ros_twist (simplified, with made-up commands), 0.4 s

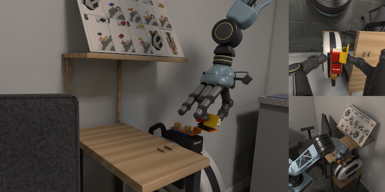R 556 -148 884, 4 16 -99, 24 96 16, 56, tips 0 -41 164, 30 124 157, 0 38 166, -30 123 159. Base. Camera 307 559 1059, 60 -79 -15, -79 -61 3

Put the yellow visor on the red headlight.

twist: {linear: {x: 0.000, y: -0.003, z: 0.006}, angular: {x: 0.00, y: 0.00, z: 0.00}}
gripper: {position: 0.054}
thumb: {thumb_x: 0.000, thumb_y: 0.000, thumb_z: 0.000}
index: {index_x: 0.000, index_y: 0.000, index_z: 0.000}
middle: {middle_x: 0.000, middle_y: 0.000, middle_z: 0.000}
ring: {ring_x: 0.000, ring_y: 0.000, ring_z: 0.000}
cmd_vel: {linear: {x: 0.000, y: 0.000}, angular: {z: 0.000}}
